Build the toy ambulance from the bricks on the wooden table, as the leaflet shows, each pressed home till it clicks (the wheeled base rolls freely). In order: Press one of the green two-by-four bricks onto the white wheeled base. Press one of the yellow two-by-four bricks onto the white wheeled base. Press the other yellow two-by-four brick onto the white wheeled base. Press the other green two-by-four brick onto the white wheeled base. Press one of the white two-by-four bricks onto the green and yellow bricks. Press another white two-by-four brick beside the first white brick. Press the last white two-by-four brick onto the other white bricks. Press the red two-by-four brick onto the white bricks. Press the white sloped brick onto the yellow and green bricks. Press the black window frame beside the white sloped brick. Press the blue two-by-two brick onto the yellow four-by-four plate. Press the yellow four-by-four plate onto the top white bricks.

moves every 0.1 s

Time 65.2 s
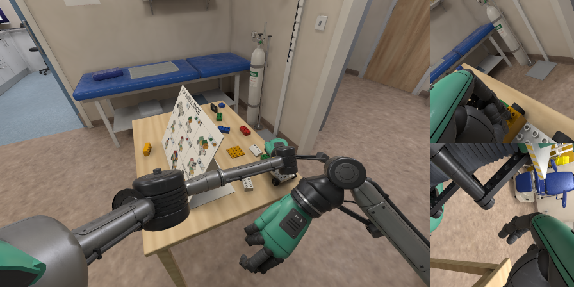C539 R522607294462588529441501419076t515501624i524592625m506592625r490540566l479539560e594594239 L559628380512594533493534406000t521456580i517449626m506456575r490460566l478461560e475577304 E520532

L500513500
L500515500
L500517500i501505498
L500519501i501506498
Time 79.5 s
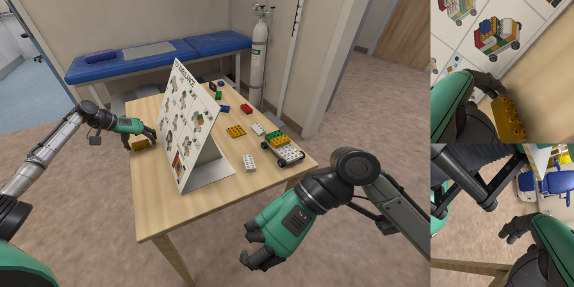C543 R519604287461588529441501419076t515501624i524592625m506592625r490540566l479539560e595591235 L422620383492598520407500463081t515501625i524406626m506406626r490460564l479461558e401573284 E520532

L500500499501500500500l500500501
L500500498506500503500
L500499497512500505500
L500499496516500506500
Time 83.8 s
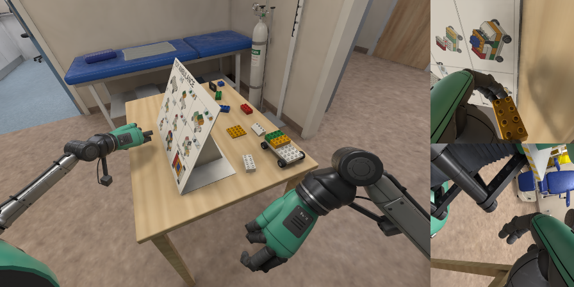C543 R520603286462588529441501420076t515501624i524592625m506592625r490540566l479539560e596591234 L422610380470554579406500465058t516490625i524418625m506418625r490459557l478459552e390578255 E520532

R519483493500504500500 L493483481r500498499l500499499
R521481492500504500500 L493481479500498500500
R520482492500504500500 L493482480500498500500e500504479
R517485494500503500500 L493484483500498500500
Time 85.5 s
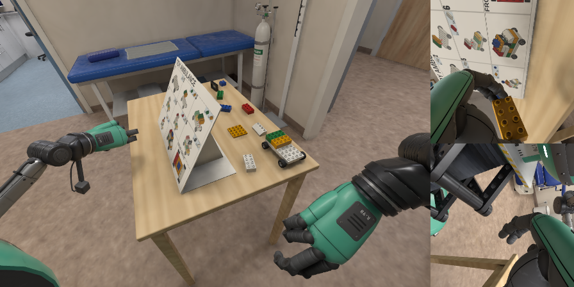C543 R533591282464588533434501425076t515501624i524592625m506592625r490540566l479539560e605586227 L417598367467554577408499461058t516490625i524418625m506418625r490457556l478458551e389579241 E520532

B502482519
Lt501470494 B503478523
B504475527
B504471530
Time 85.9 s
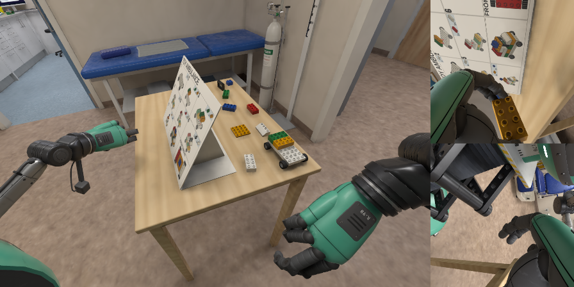C543 R533591282464588533434501425076t515501624i524592625m506592625r490540566l479539560e605586227 L417598367467554577408499461058t515490624i524418625m506418625r490457556l478458551e389579241 E520532

B505467533
B505464537
B506461541
B507458544
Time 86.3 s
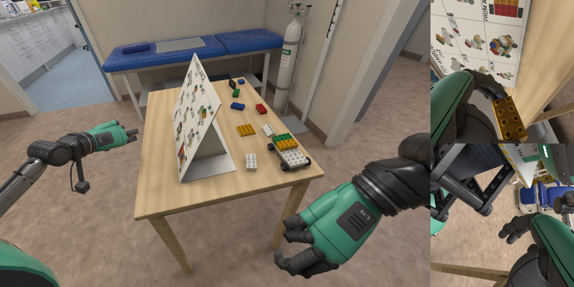C543 R533591282464587533434501425076t515501624i524592625m506592625r490540566l479539560e605586227 L417598367467554577408499461058t515490624i524418625m506418625r490457556l478458551e389579241 E520532

L500500500 B507455547
B508452550
B508449553
B509446556
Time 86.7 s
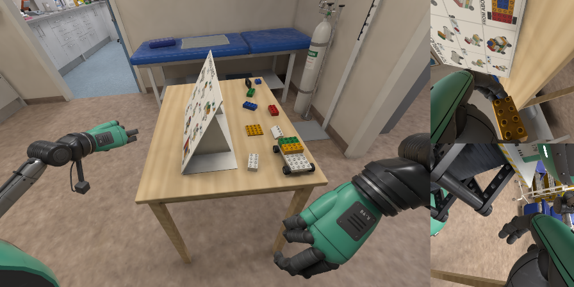C543 R533591282464588533434501425076t515501624i524592625m506592625r490540566l479539560e605586227 L417598367467554577408499461058t515490624i524418625m506418625r490457556l478458551e389579241 E520532

B510444559
B511441562
B511439564
B511436566
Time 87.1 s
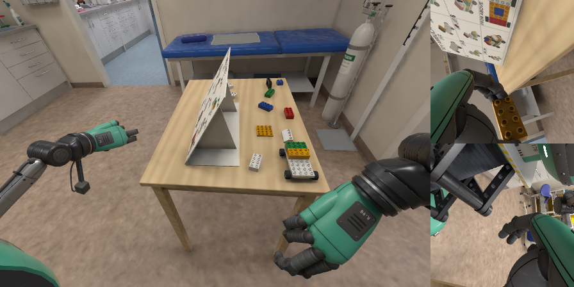C543 R533591282464588533434501425076t515501624i524592625m506592625r490540566l479539560e605586227 L417598367467554577408499461058t515490624i524418625m506418625r490457556l478458551e389579241 E520532

B511435568
B512433570
B513431572
B513429573
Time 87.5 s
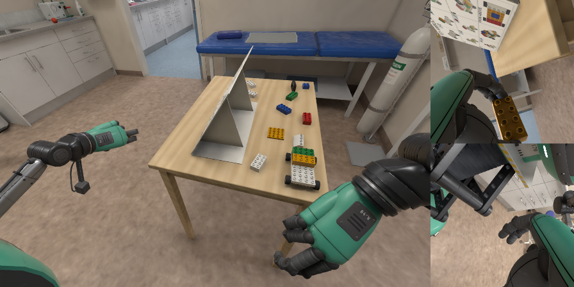C543 R533591282464587533434501425076t515501624i524592625m506592625r490540566l479539560e605586228 L417598367467554577408499461058t515490624i524418625m506418625r490457556l478458551e389579242 E520532

B513428575
B514427576
B514426578
B514426578
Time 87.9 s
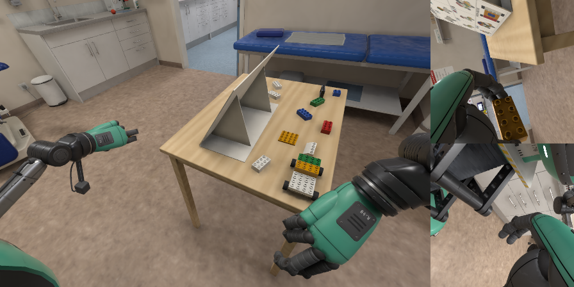C543 R533591282464587533434501425076t515501624i524592625m506592625r490540566l479539560e605586228 L417598367467554578408499461058t515490624i524418625m506418625r490457556l478458551e389579242 E520532

B514425579
B515424579
B515424580
B515424580
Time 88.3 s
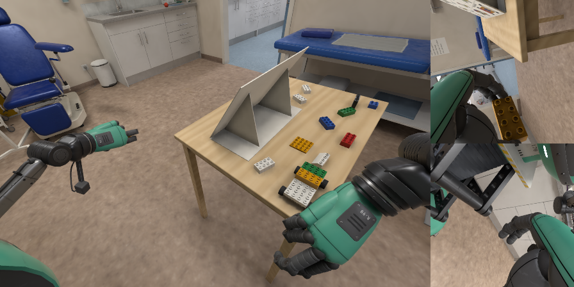C543 R533591282464587533434501425076t515501624i524592625m506592625r490540566l479539560e605586228 L417598367467554578408499461058t515490624i524418625m506418625r490457556l478458551e389579242 E520532

B514424580
B514424580
B514424579
B514425578
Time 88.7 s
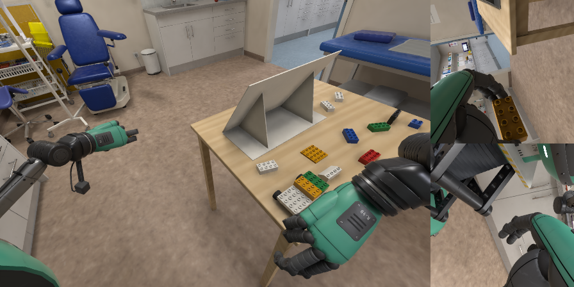C543 R533591282464587533434501425076t515501624i524592625m506592625r490540566l479539560e609586230 L417598367467554578408499461058t515490624i524418625m506418625r490457556l478458551e392579238 E520532

B514426578
B514426577
B514427576
B513429574
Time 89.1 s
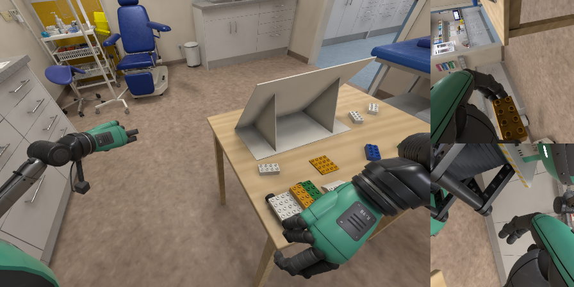C543 R533591282464587533434501425076t515501624i524592625m506592625r490540566l479539560e605586227 L417598367467554577408499461058t515490624i524418625m506418625r490457556l478458551e389579242 E520532

B513431573
B512432571
B512434569
B511436567
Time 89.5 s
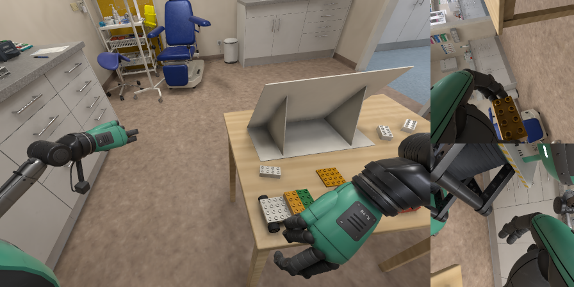C543 R533591282464587533434501425076t515501624i524592625m506592625r490540566l479539560e605586227 L417598367467554577408499461058t515490624i524418625m506418625r490457556l478458551e389579242 E520532

B511438565
B511440562
B510442559
B509445557
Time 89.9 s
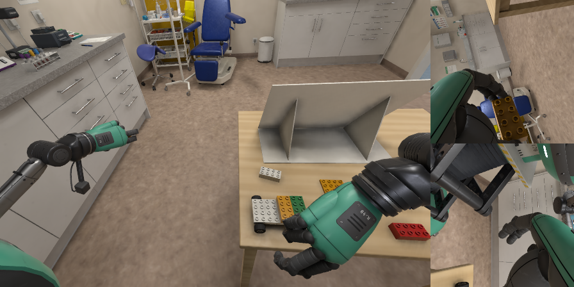C543 R533591282464587533434501425076t515501624i524592625m506592625r490540566l479539560e605586227 L417598367467554577408499461058t515490624i524418625m506418625r490457556l478458551e389579241 E520532

B509448555
B508451552
B507454549
B507456545
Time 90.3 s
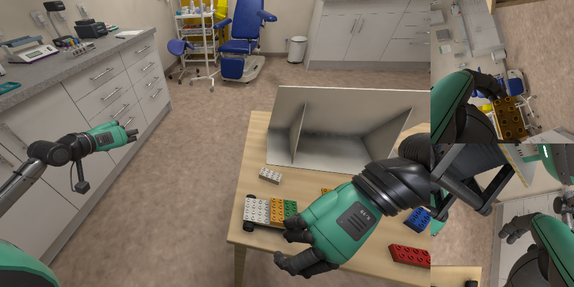C543 R533591282464587533434501425076t515501624i524592625m506592625r490540566l479539560e607586229 L417598367467554577408499461058t515490624i524418625m506418625r490457556l478458551e390579239 E520532

B507459542
B506463538
B505466535
B504469532
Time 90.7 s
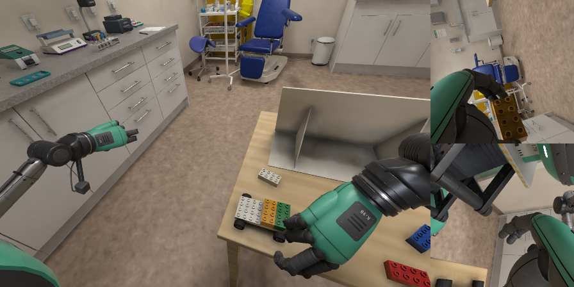C543 R533591282464587533434501425076t515501624i524592625m506592625r490540566l479539560e606586228 L417598367467554577408499461058t515490624i524418625m506418625r490457556l478458551e390579240 E520532

B503473529
B503477524
B503480520
B502484517
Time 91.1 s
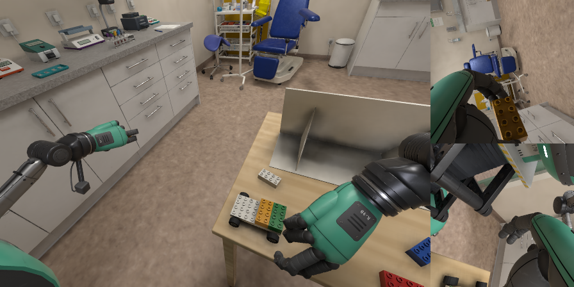C543 R533591282464587533434501425076t515501624i524592625m506592625r490540566l479539560e605586227 L417598367467554577408499461058t515490624i524418625m506418625r490457556l478458551e389579242 E520532

B502488513
B501491509
B501495505
hold
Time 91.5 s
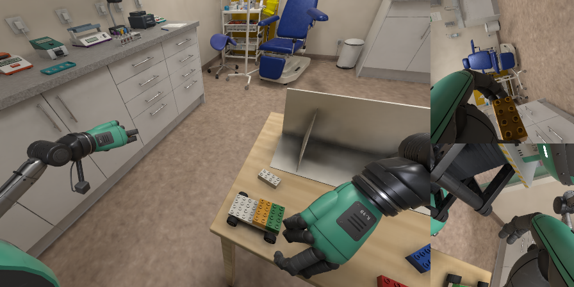C543 R533591282464587533434501425076t515501624i524592625m506592625r490540566l479539560e605586227 L417598367467554577408499461058t515490624i524418625m506418625r490457556l478458551e389579241 E520532

hold
hold
hold
hold
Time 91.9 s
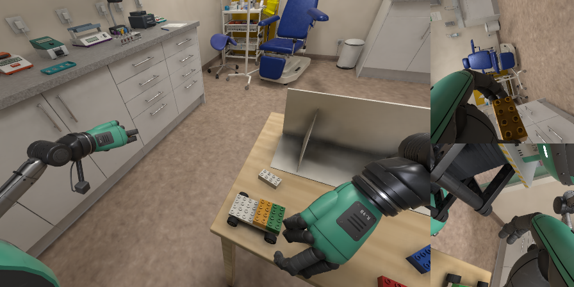C543 R533591282464588533434501425076t515501624i524592625m506592625r490540566l479539560e605586227 L417598367467554577408499461058t515490624i524418625m506418625r490457556l478458551e389579241 E520532

B500499499
B499494497
B498485494
B497476491
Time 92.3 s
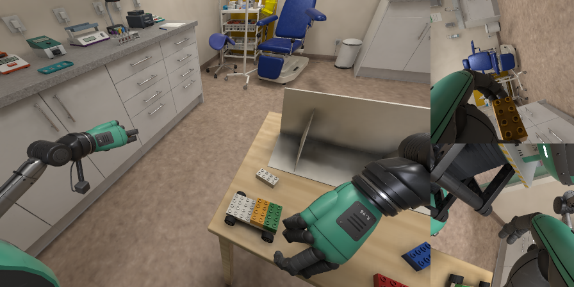C543 R533591282464588532434501425076t515501624i524592625m506592625r490540566l479539560e607586226 L417599367467554577408499461058t515490624i524418625m506418625r490457556l478458551e391579241 E520532

B496468487
B495460483
B494453480
B493448478
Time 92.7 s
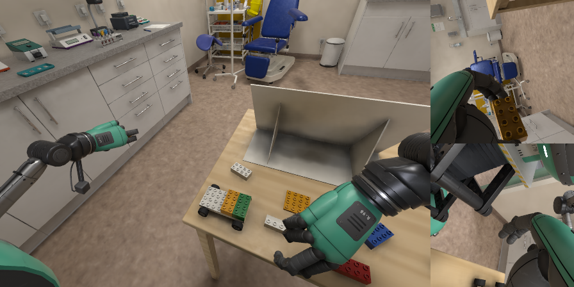C543 R533591282464588533434501425076t515501624i524592625m506592625r490540566l479539560e606586227 L417599367467554577408499461058t515490624i524418625m506418625r490457556l478458551e389579241 E520532

B492444477
B492441475
B492439474
B492438474
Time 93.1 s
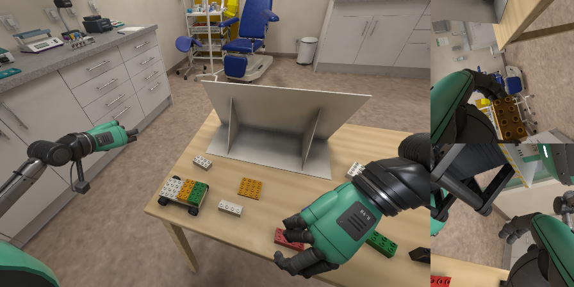C543 R533591282464587533434501425076t515501624i524592625m506592625r490540566l479539560e605586227 L417598367467554577408499461058t515490624i524418625m506418625r490457556l478458551e389579241 E520532

B491439474
B491441475
B492444476
B493448478
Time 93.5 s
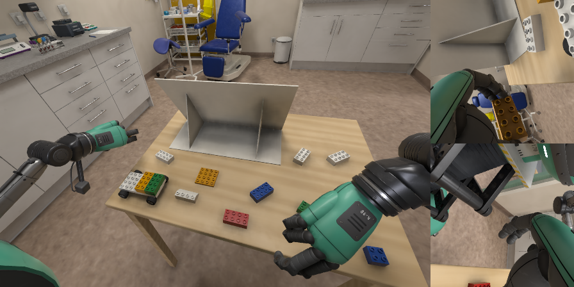C543 R533591282464587533434501425076t515501624i524592625m506592625r490540566l479539560e605586227 L417598367467554577408499461058t515490624i524418625m506418625r490457556l478458551e388579242 E520532

B494454481
B495460484
B496468486
B497476489
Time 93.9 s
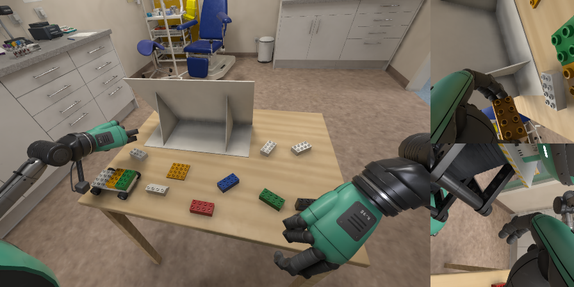C543 R533591282464587533434501425076t515501624i524592625m506592625r490540566l479539560e604586227 L417598367467554577408499461058t515490624i524418625m506418625r490457556l478458551e388579242 E520532

B498485493
B500493497
hold
hold
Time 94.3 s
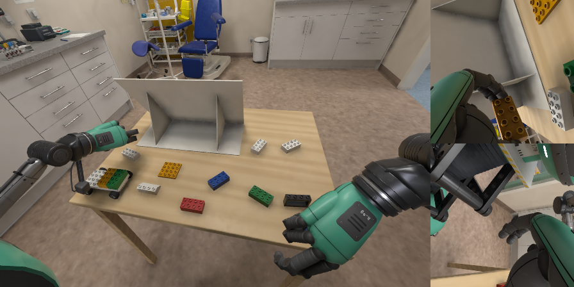C543 R533591282464587533434501425076t515501624i524592625m506592625r490540566l479539560e605586228 L417598367467554577408499461058t515490624i524418625m506418625r490457556l478458551e388579242 E520532

hold
hold
hold
hold
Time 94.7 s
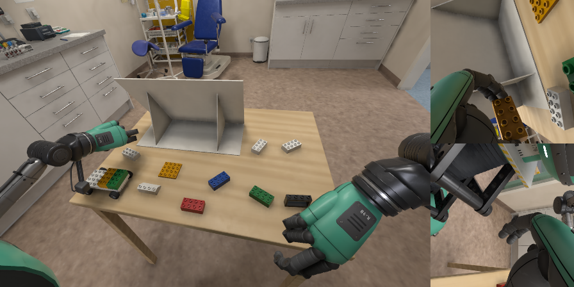C543 R533591282464587533434501425076t515501624i524592625m506592625r490540566l479539560e605586227 L417598367467554577408499461058t515490624i524418625m506418625r490457556l478458551e389579241 E520532

hold
R506493494500498500500 L497500497494496497500
R512486487500496500500 L494500494488492494500
R519480481500494500500e519482491 L493500493485490493500
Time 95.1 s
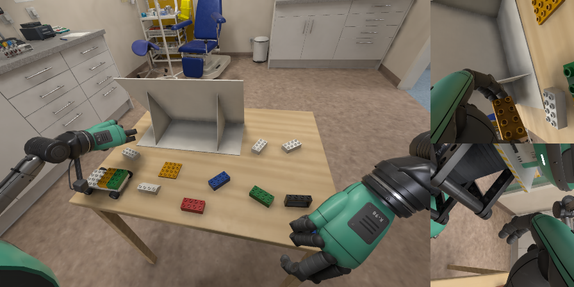C543 R535588279463587532436501423076t515501624i524592625m506592625r490540566l479539560e607585226 L416599365466562571410500456058t515490624i524418625m506418625r490457556l478458551e389578242 E520532

R522477478500492500500e524474488 L493501494485490493500
R525473475500491500500e527468485 L493501494486490492500
R525472474500491500500e522471483 L493501494486490491500
R524474475499491500500e517475484 L492501493486490491500
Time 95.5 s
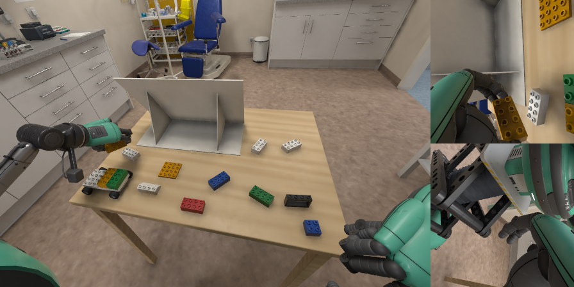C543 R545577269460587528446502416076t515501624i524592625m506592625r490540566l479539560e617573220 L413600362465579550417500444058t515490624i524418625m506418625r490457556l478458551e388577247 E520532

R522476478499492500500e516473483 L492501494487490490500
R519480481499493500500e513477485 L492503494488490490500
R515483484500494500500 L492502494488490490500
R512487487500495500500 L492502494488490489500
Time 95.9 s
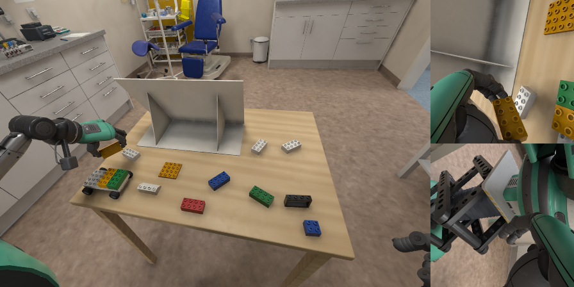C543 R553569260457587523455501411076t515501624i524592625m506592625r490540566l479539560e622564213 L409602359472591530427500432058t515490624i524418625m506418625r490457556l478458551e387575250 E520532

R509490490499497500500 L491502494488490488500
R506494494499498500500 L491502493489490488500
L491502493489490488500
L491503494490490488500
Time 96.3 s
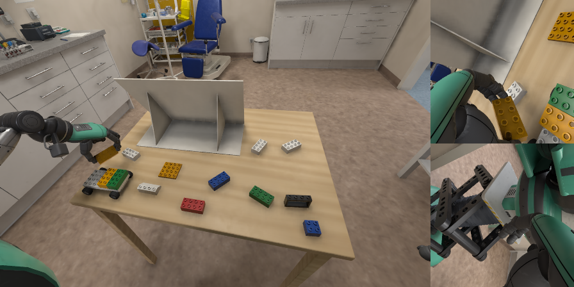C543 R556566257456587521458501409076t515501624i524592625m506592625r490540566l479539560e623562211 L406603355487599511438500422058t515490624i524418625m506418625r490457556l478458551e387575252 E520532

L491503494490491487500
L491503493491491486500
L490502493492490486500
L490503493492490486500
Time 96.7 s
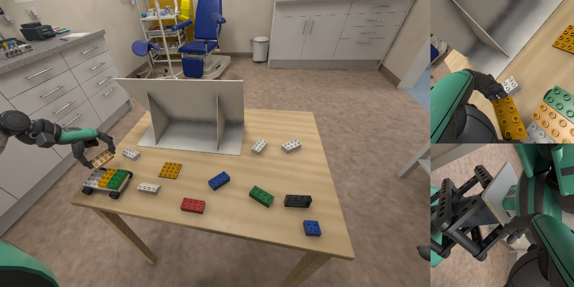C543 R556566257456587521458501409076t515501624i524592625m506592625r490540566l479539560e623562211 L403605352506600497449501414058t515490624i524418625m506418625r490457556l478458551e388576252 E520532

L491504492492490486500
L491504493493490486500
L491505493493490486500
L490505492494490485500
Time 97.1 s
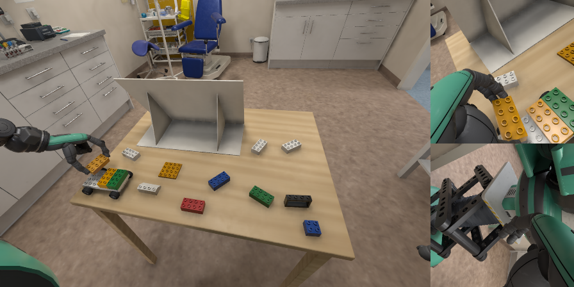C543 R556566258456587521458501409076t515501624i524592625m506592625r490540566l479539560e623562211 L400607348528595489463500407058t515490624i524418625m506418625r490457556l478458551e389578252 E520532

L490505492495490485500
L491505492495491485500
L491506492495491485500
L491506492497493489500
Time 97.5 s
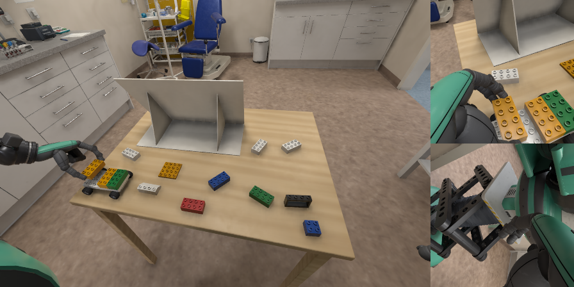C543 R556566258456587521458501409076t515501624i524592625m506592625r490540566l479539560e623562211 L397609345551585488476500403058t515490624i524418625m506418625r490457556l478458551e392582250 E520532

L493506493499496493500
L496503495499498497500
hold
Lt502470495i498516498m500515497
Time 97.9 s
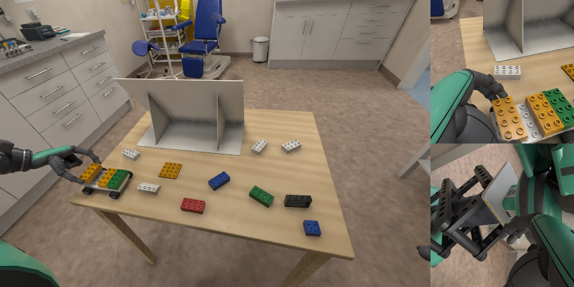C543 R556566258456587521458501409076t515501624i524592625m506592625r490540566l479539560e623562211 L395610343557582489481500402058t515490624i524418625m506418625r490457556l478458551e393583248 E520532

L500500500
hold
L498503499501500500500
L496506499502499501500
hold
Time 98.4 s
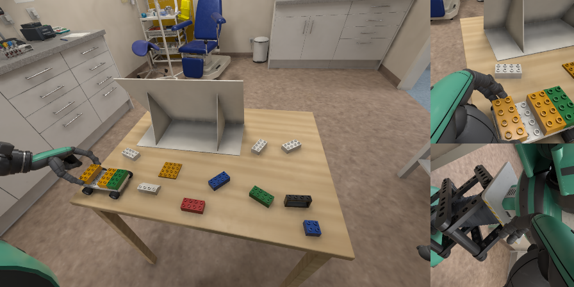C543 R556566258456587521458501409076t515501624i524592625m506592625r490540566l479539560e623562211 L394611343556582490481501402058t515490624i523418625m506418625r490457556l478458551e393584248 E520532

L499501500
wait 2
L500500500
L500501500
L500502500
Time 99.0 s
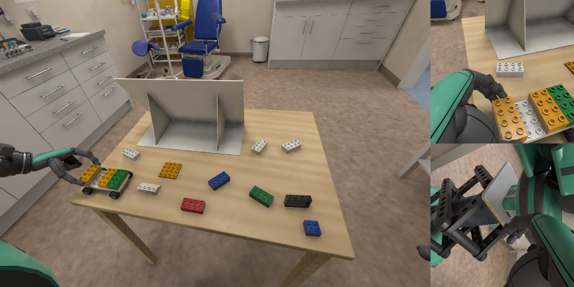C543 R556566258456587521458501409076t515501624i524592625m506592625r490540566l479539560e623562211 L394612343556582491481501402058t515490624i523418625m506418625r490457556l478458551e393584248 E520532

L500503500
L500503500
L500504500
hold
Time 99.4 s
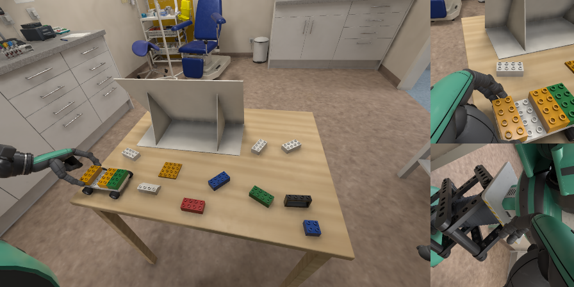C543 R556566258456587521458501409076t515501624i524592625m506592625r490540566l479539560e623562211 L393613343556582491481502402058t516490624i523418625m506418625r490457556l478458551e393584248 E520532

hold
L499506500t500468494
L499509500
L499512500
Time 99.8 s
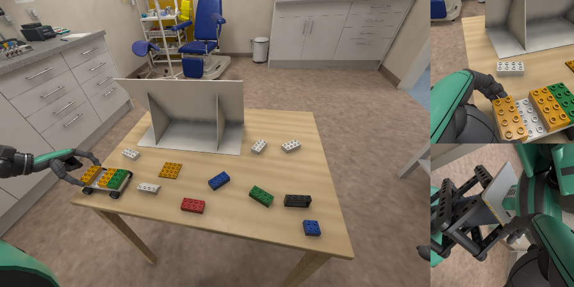C543 R556566258456587521458501409076t515501624i524592625m506592625r490540566l479539560e623562212 L393613343556582491481502402058t516490624i523418625m507418625r490457556l478458551e393584249 E520532

L499515500
L498516500499500500500
L498517500t500467494i499517498m499517496
hold
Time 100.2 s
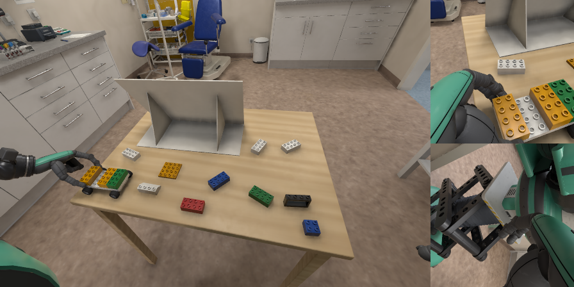C543 R556566258456587521458501409076t515501624i524592625m506592625r490540566l479539560e623563212 L392615344556582491481502402058t519491624i524418625m507418625r490457556l478458551e393585250 E520532

L500513499
hold
hold
hold
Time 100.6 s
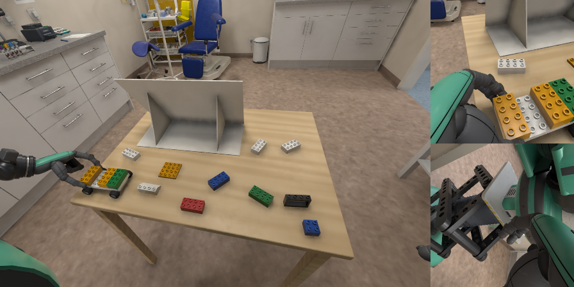C543 R556566258456587521458501409076t515501624i524592625m506592625r490540566l479539560e623563212 L392616344556582491481503402058t520491624i524418625m508419625r490457556l478458551e393585250 E520532

L500508499
L501504499
L503503499
L504502499
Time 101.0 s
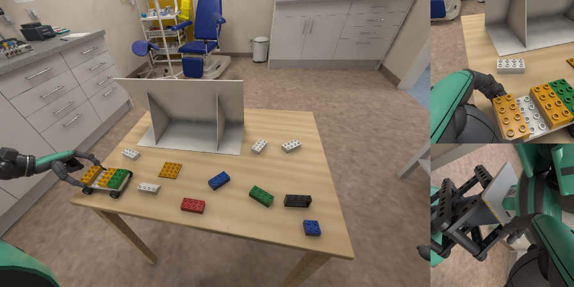C543 R556566258456587521458501409076t515501624i524592625m506592625r490540566l479539560e623562211 L393615343556582491481502402058t519491624i524418625m507419625r490457556l478458551e393585249 E520532

L505502498
L505502498
L503502499
L502502499t500475497i499512499m499512498
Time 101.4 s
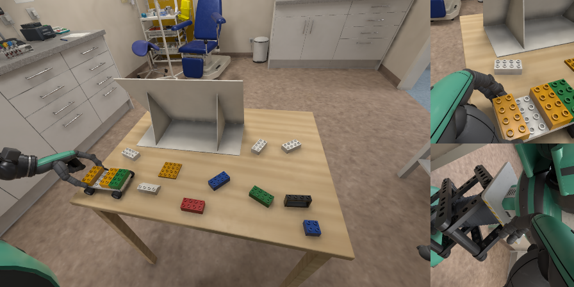C543 R556566258456587521458501409076t515501624i524592625m506592625r490540566l479539560e623562211 L395615343556582491481502402058t518491624i524418625m507419625r490457556l478458551e394585248 E520532

Lt500491500i500504500m500504500
Lt500501500i500499500m500499500
Lt500501500i500499500m500499500
Lt500501500i500498500m500498500
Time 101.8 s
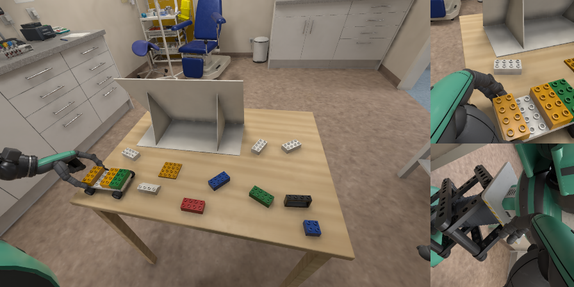C543 R556566258456587521458501409076t515501624i524592625m506592625r490540566l479539560e623562211 L395615343556582491481502402062t519493624i524416625m507417625r490457556l478458551e394586248 E520532

Lt500502500i500498500m500498500
Lt499505500i500495500m500494500r500501501l500501501
Lt498507500i500492500m499490500r500501502
Lt497504500i500494500m499489501r500502506l501502505
Lm498490501r500501504l501501504
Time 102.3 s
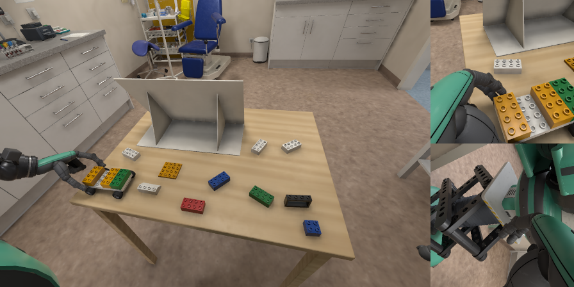C543 R556566258456587521458501409076t515501624i524592625m506592625r490540566l479539560e623562211 L395615342556582491481502402075t517499625i524408625m507410625r490458558l478459552e394586247 E520532

Lm499492501l501501506
Lm500501500r500502503
Lm500504500r500502504l500501504
L500499500t499499500l500500502
